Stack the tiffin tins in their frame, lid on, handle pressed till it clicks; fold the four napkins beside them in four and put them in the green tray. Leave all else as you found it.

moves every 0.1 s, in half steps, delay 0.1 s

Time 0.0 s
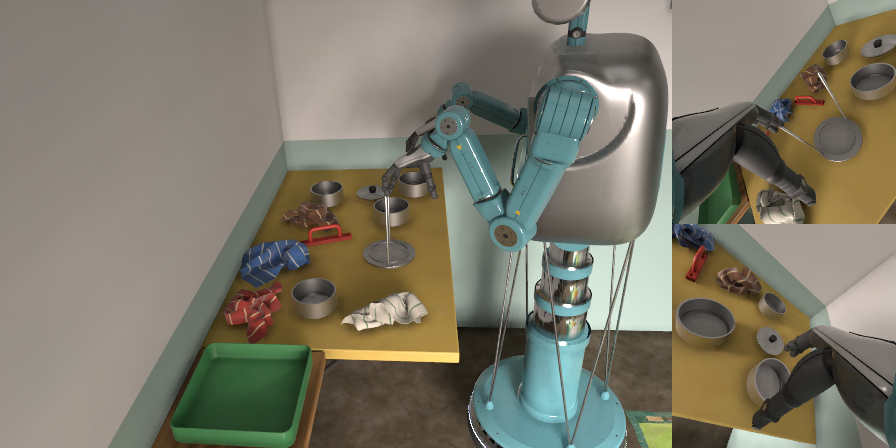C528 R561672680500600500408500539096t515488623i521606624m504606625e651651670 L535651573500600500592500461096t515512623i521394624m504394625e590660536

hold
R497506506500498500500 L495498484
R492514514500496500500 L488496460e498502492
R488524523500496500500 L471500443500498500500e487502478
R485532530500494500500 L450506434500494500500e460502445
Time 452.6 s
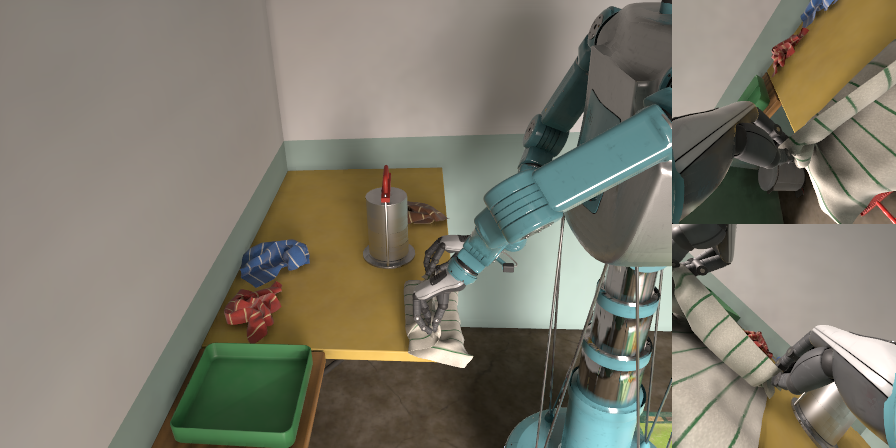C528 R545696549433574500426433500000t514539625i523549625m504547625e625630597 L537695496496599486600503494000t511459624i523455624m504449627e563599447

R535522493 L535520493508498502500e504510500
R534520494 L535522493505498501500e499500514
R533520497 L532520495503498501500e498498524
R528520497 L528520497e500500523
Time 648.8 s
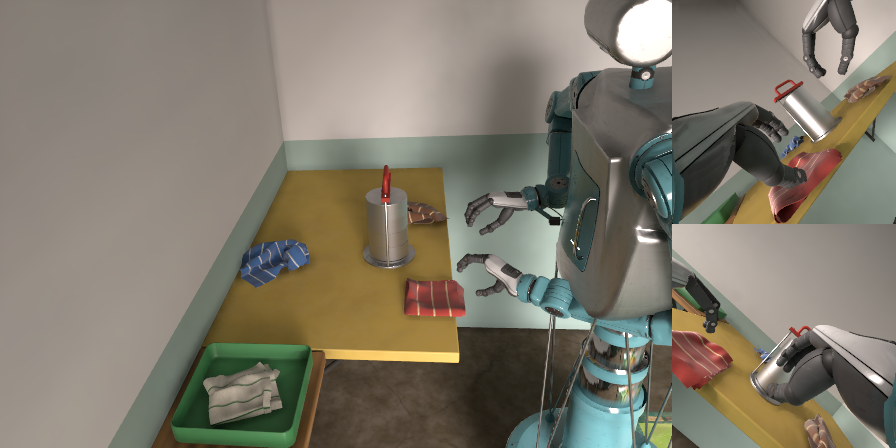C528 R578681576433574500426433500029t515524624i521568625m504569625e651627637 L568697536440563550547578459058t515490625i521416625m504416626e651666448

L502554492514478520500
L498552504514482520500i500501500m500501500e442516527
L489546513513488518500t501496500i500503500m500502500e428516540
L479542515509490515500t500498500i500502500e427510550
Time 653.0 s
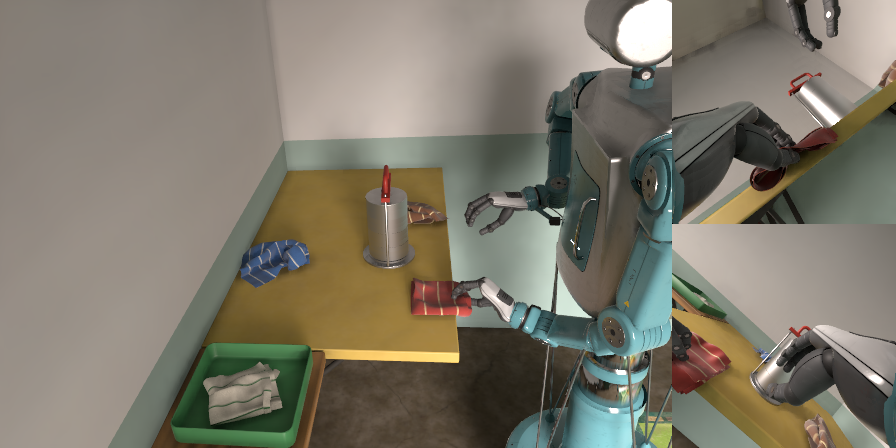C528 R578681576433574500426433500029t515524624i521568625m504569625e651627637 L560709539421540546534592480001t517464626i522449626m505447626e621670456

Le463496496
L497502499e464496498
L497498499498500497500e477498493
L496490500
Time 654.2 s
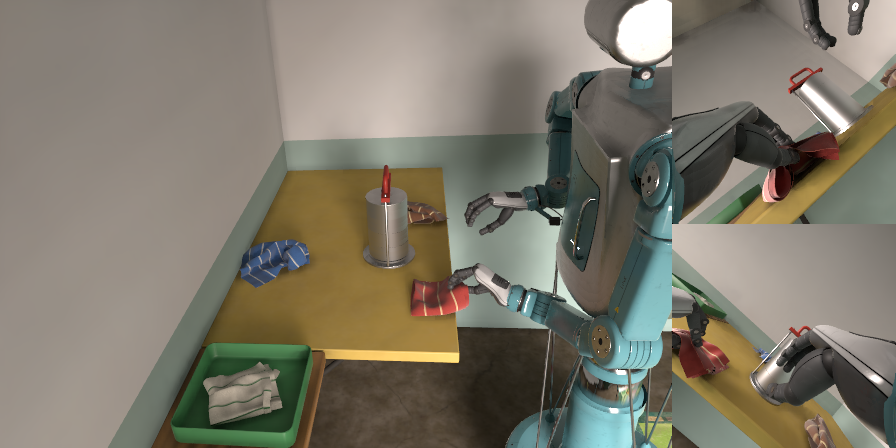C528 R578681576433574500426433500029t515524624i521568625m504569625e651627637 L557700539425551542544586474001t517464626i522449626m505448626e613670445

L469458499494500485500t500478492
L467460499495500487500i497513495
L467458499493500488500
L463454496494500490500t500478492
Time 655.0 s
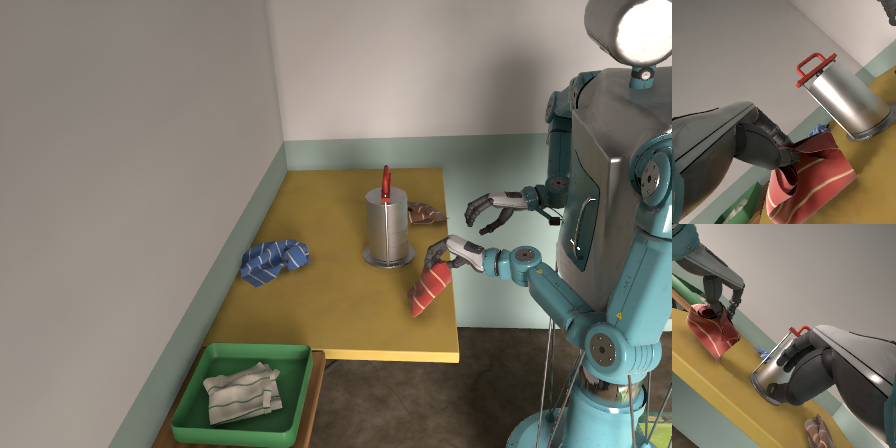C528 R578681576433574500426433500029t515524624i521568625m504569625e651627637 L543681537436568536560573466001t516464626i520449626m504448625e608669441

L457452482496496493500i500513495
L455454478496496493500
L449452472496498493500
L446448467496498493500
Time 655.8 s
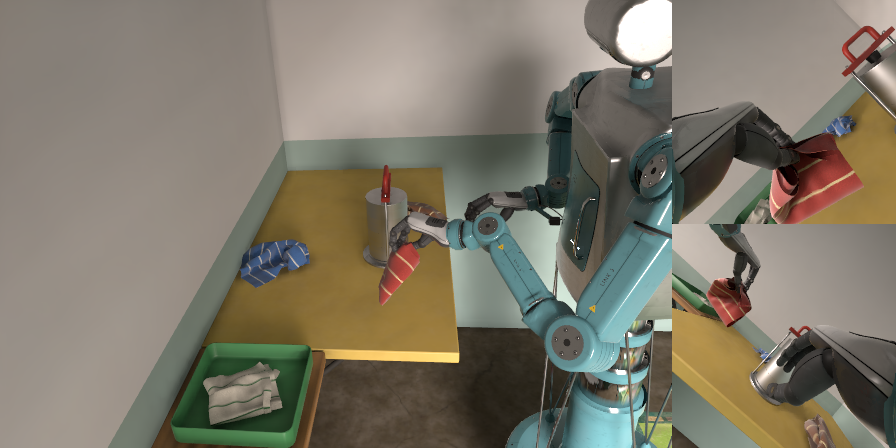C528 R578681576433574500426433500029t515524624i521568625m504569625e651627637 L521661525443577529568564465001t517464626i523449626m504448625e588660436

L442456449498498497500
L442460449
L439462448499498498500
L437462449
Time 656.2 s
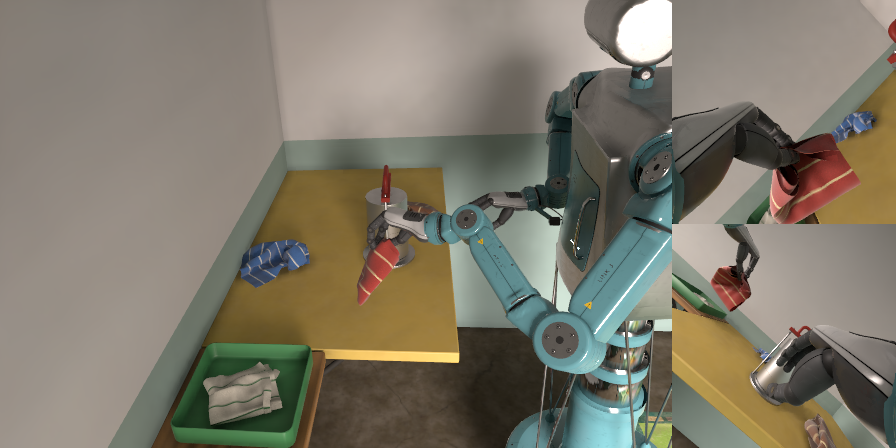C528 R578681576433574500426433500029t515524624i521568625m504569625e651627637 L509651514444578528570562465001t517464626i523449626m504448625e580652428

L438462451500498500500
L436464450e472456468
L436466450
L434466448500498500500
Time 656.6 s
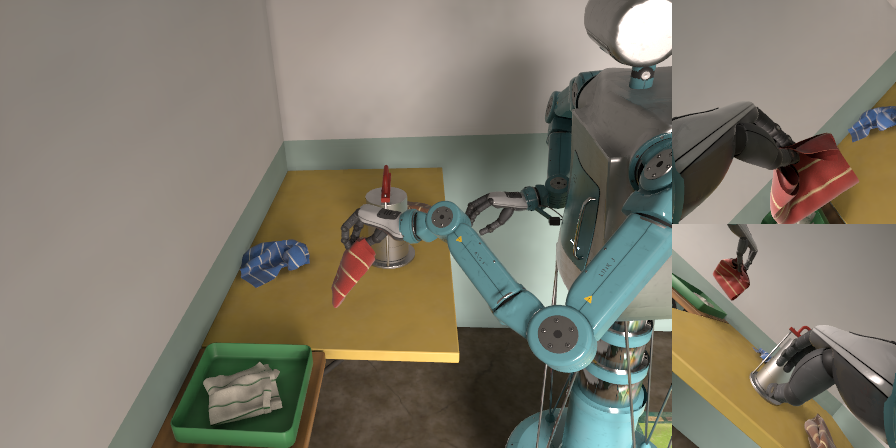C528 R578681576433574500426433500029t515524624i521568625m504569625e651627637 L495643503444579526571562466001t517464626i523449626m504448625e574643422

L436468450
L437470452
L448476459
L462484471
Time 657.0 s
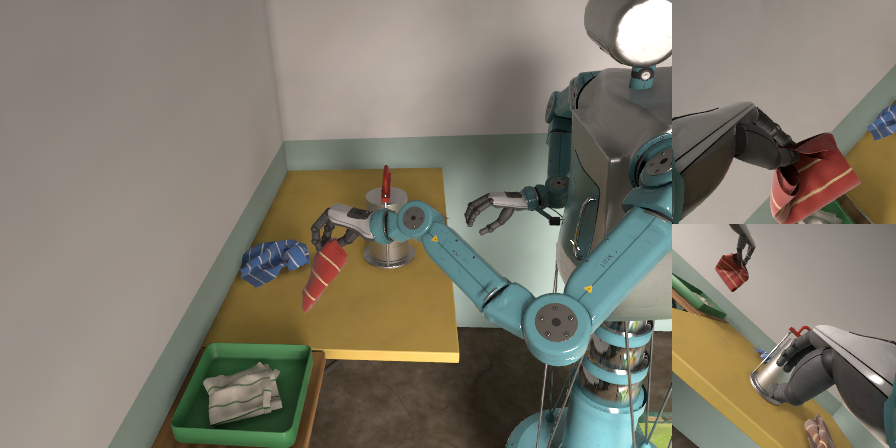C528 R578681576433574500426433500029t515524624i521568625m504569625e651627637 L481637493444579526571562467001t517464626i523449626m504448625e569635417

L482492485
L494498494
hold
hold
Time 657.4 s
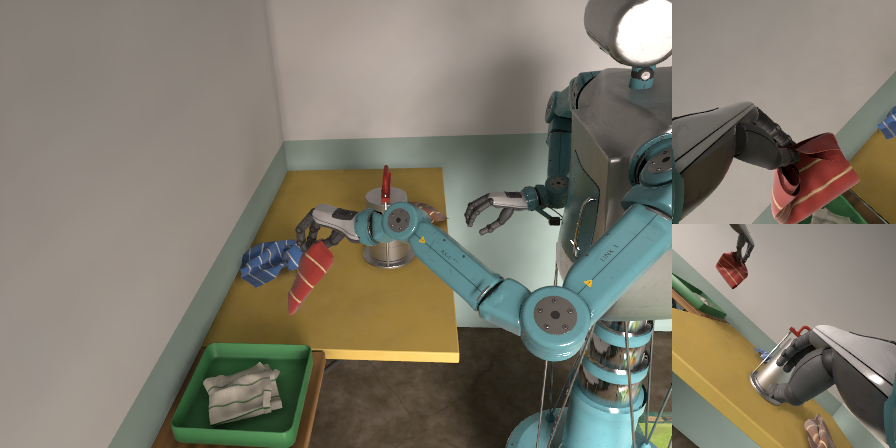C528 R578681576433574500426433500029t515524624i521568625m504569625e651627637 L476634489444579526571562467001t517464626i523449626m504448625e567631416

hold
hold
hold
hold
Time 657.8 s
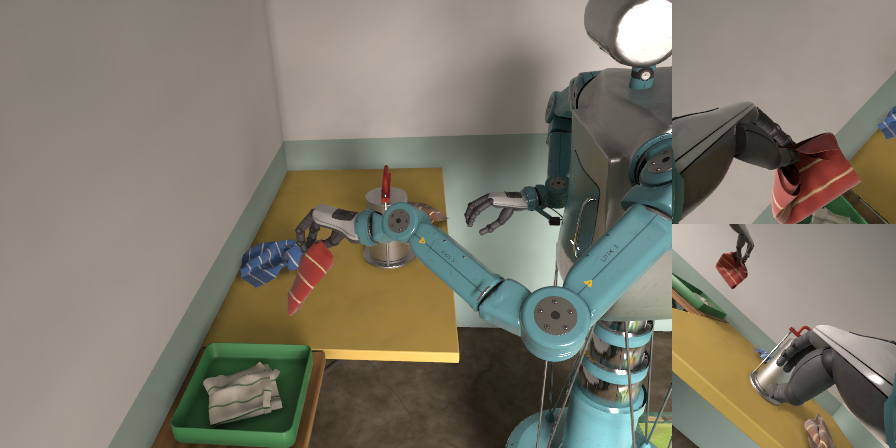C528 R578681576433574500426433500029t515524624i521568625m504569625e651627637 L476634489444579526571562467001t517464626i523449626m504448625e567631416

hold
L501500497500498500500 B500500499
L501500490 B501500496
L503500485500498500500 B501500494
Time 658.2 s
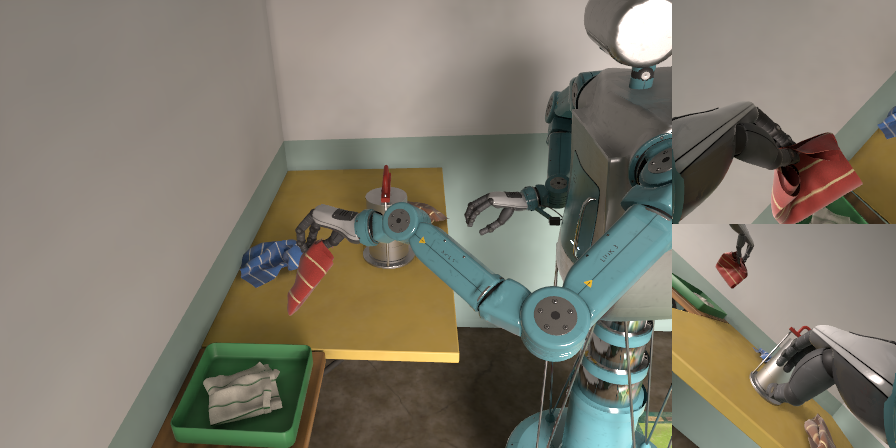C528 R578681576433574500426433500029t515524624i521568625m504569625e652627637 L476634489444579526571562467001t517464626i523449626m504448625e567632416

L503500477500496500500 B501499492
L506500471500496500500 B501499490
L507498468500494500500 B501499487
L508500463500494500500 B501499485
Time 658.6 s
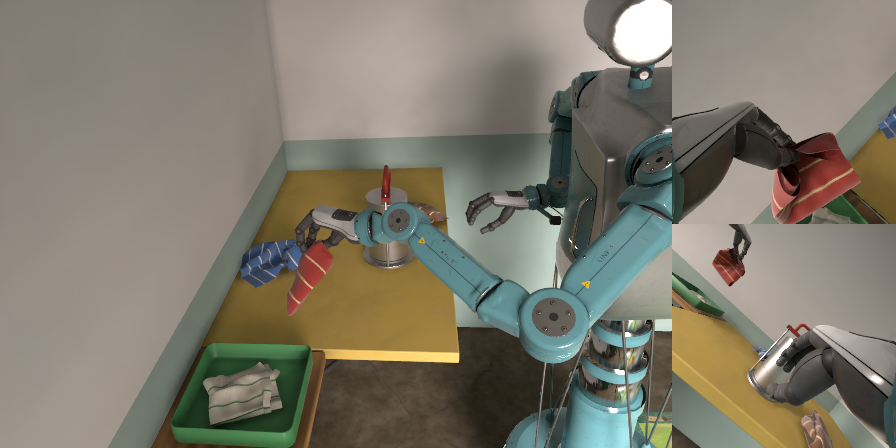C528 R580681578433574501426433502029t515524624i521568625m504569625e654627637 L476635488444579526571562467001t517464626i523449626m504448625e567632415

L507500456500494500500 B501499484
L509500453500492500500 B501499482
L510500450500492500500e523490463 B502499481
L511500447500492500500 B502498480
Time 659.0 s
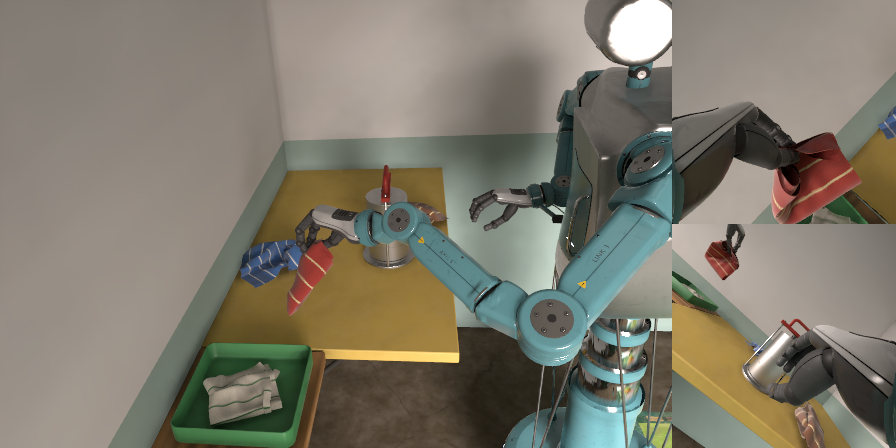C528 R583681582433574505426433506029t515524624i521568625m504569625e661627637 L476634489444579526571562467001t517464626i523449626m504448625e565632414

L510500443500490500500 B502498479
L512500442500490500500 B502498478
L512500442500490500500 B502499477
L511500440500490500500 B501499477
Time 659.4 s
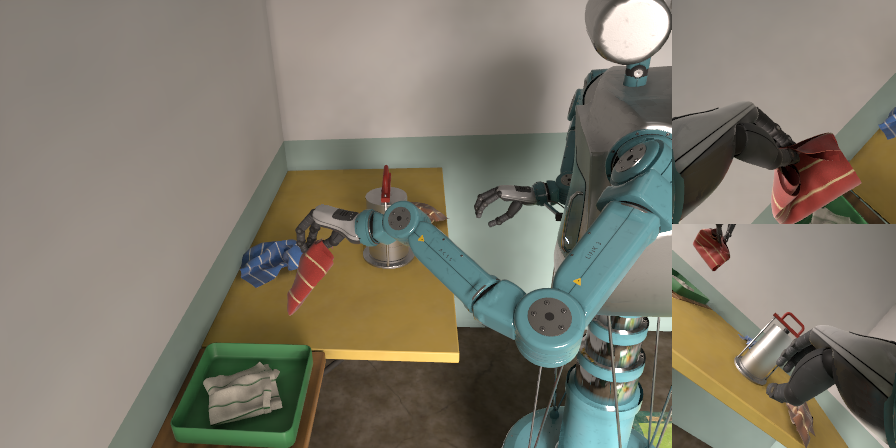C528 R587681587434574509426433510029t515524624i521568625m504569625e668627636 L476634489444578526571562467001t517464626i523449626m504448625e564630412

L511500440500490500500 B501498477
L512500442500492500500 B502498478
L511500445499492498500 B502498478
L510502446499492498500 B502499479
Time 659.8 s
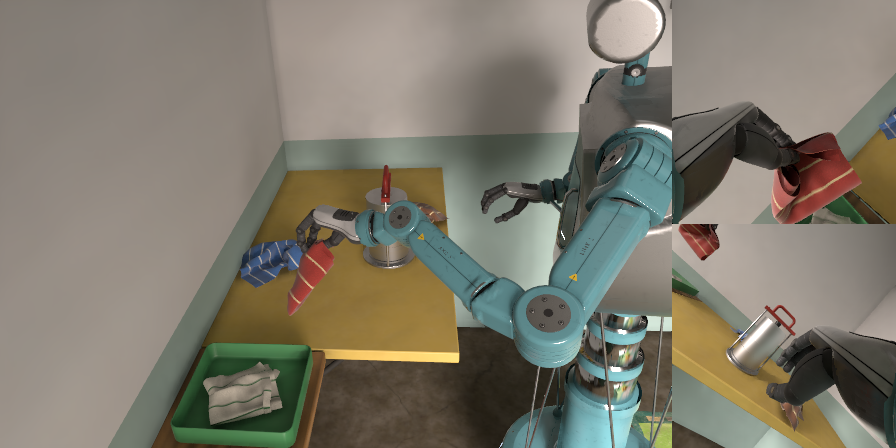C528 R593681591434574514427433516029t515524624i521568625m504569625e677627635 L476634489444578526571562467001t517464626i523449626m504448625e562627410

L511500447500492500500 B502499480
L508500451498492501500 B502499482
L507500456498492501500 B501499483
L507500461500492500500e518470471 B501499485
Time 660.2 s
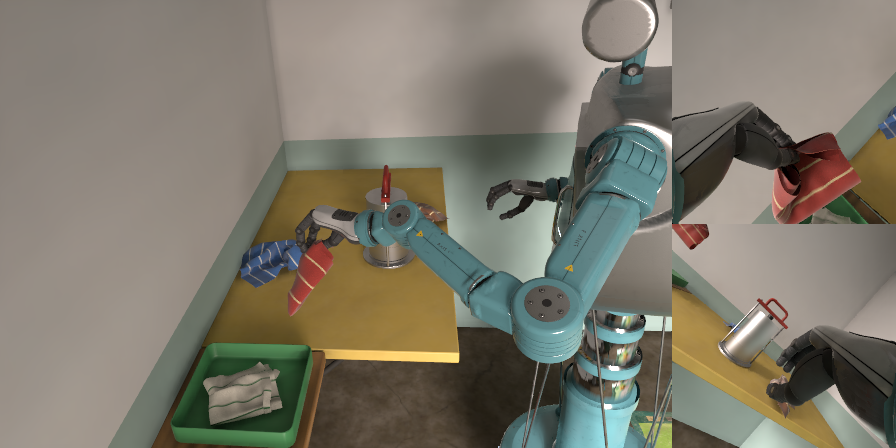C528 R597681595435574518429433520029t515524624i521568625m504569625e684627634 L476634488444579526571562467001t517464626i523449626m504448625e561622408

L507500465500494500500e517470474 B501499487
L506500471500496500500 B501499489
L504500475500496500500 B501499491
L503500482 B501499493
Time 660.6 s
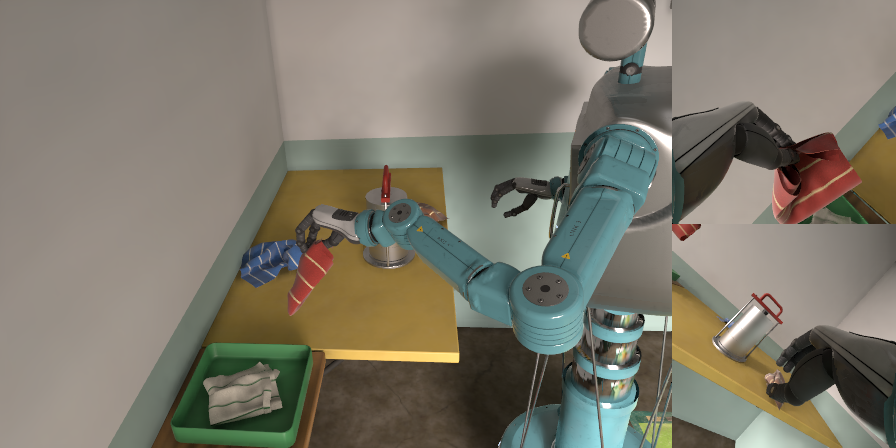C528 R600681598436574521429433523029t515524624i521568625m504569625e689627633 L476634488443578526571562467001t517464626i523449626m504448625e560616406

L503500489499498498500 B500500495
L501500495
hold
hold
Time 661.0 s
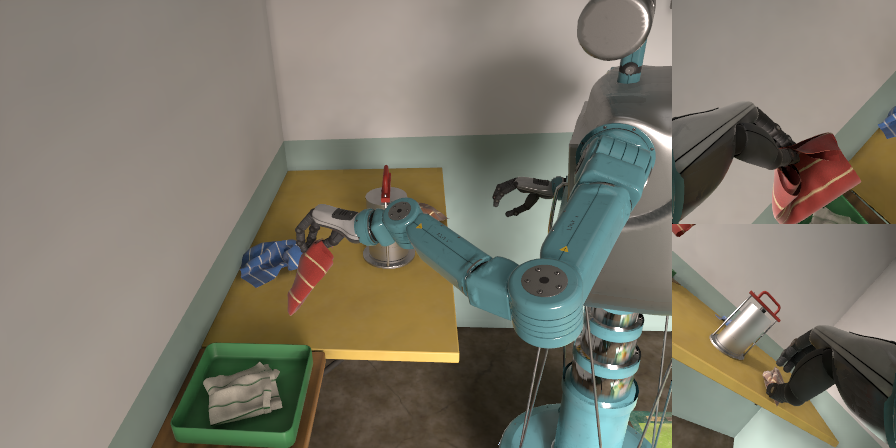C528 R602681599437574522430433524029t515524624i521568625m504569625e691627632 L476634488444579526571562467001t517464626i523449626m504448625e560614406

hold
hold
hold
hold
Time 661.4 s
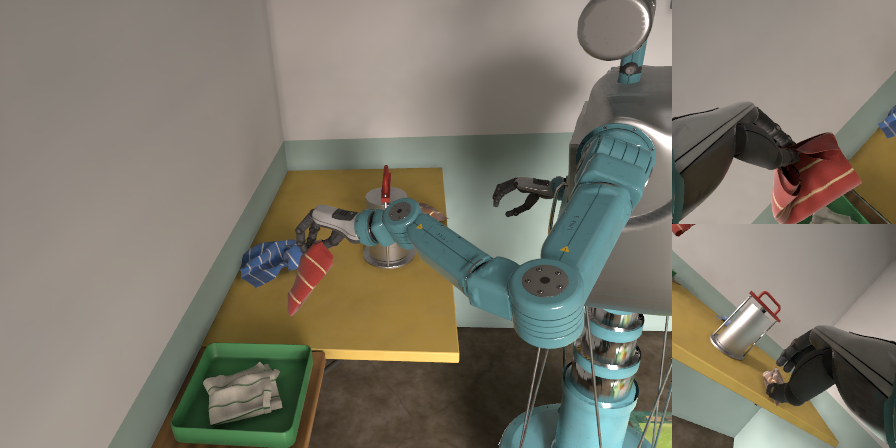C528 R602681599437574522430433524029t515524624i521568625m504569625e691627632 L476634488444579525572561467001t517464626i523449626m504448625e560614406

hold
R500502500 L500502500
R500510500e503512498 L500510500e501518502
R500526500e507526496 L498526501e502540503
R500540500e506538494 L498542501e502556503
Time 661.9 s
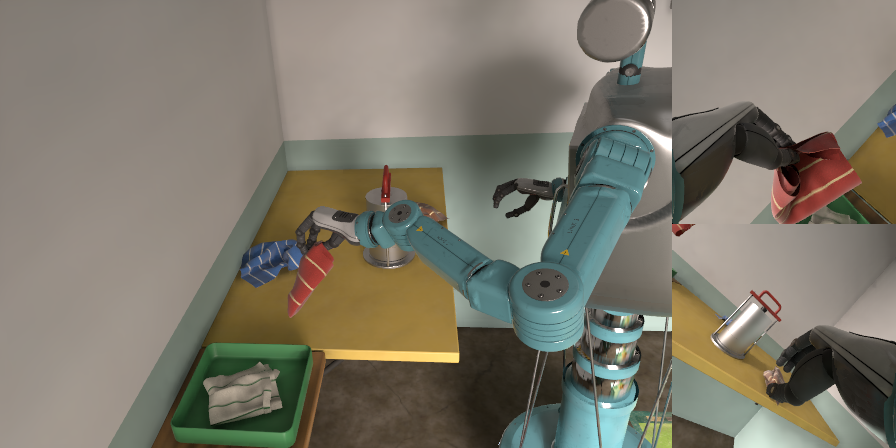C528 R602683599437574522430433524029t515524624i521568625m504569625e691628632 L476636488444579526572561467001t517464626i523449626m504448625e560615406

R500550500e506546494 L498550501e503564505
R500552500e504548495 L500554500e503564505
R500546500499500498500e502544496 L500546500e502556503
R500540500e502540499 L500540500e499550503
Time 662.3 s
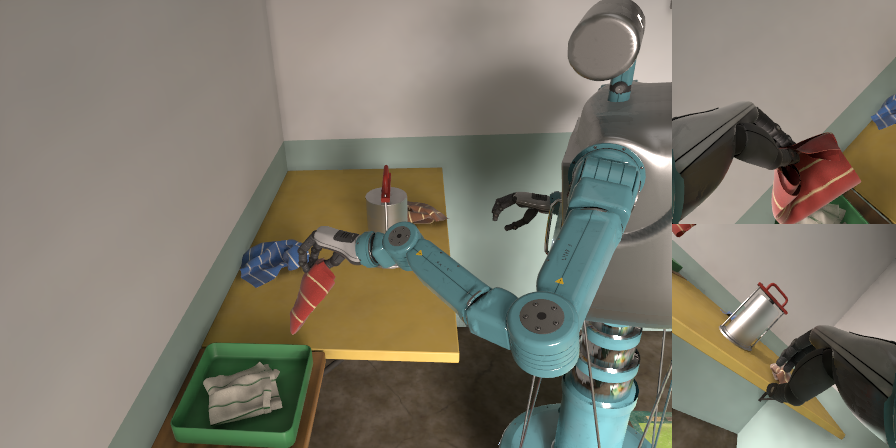C528 R602693599437574522430433524029t515524624i521568625m504569625e692638630 L476647488444579526572561467001t517464626i523449626m504448625e560628407

R500538500e500540500 L500540500499500498500e499550503
R500540500e500542500 L500542500e500554504
R500542500e499542498 L500542500e502558503
R500540500e498542501 L500540500e502558503
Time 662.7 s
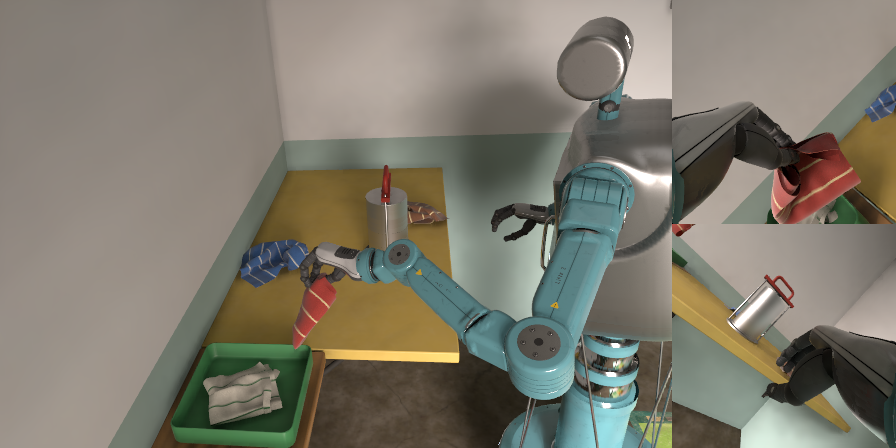C528 R602702599437575521429434525029t515524624i521568625m504569625e692646630 L476656488445579525572561467001t517464626i523449626m504448625e560639408

R500540500e500542500 L500538500e503564505
R500538500e500540500 L500536500501500502500e504568507
R499526498501500502500e500532500 L500524500e502560508
R500510500e503516498 L502508499e503542510
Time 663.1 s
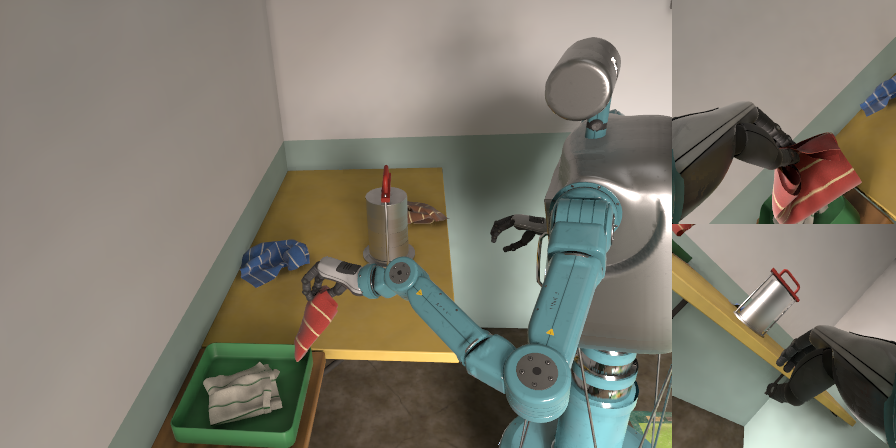C528 R602710599437575521429434524029t515524624i521568625m504569625e692655630 L476664488444579526572561467001t517464626i523449626m504448625e561653409

Le504520507
hold
R500502500
hold
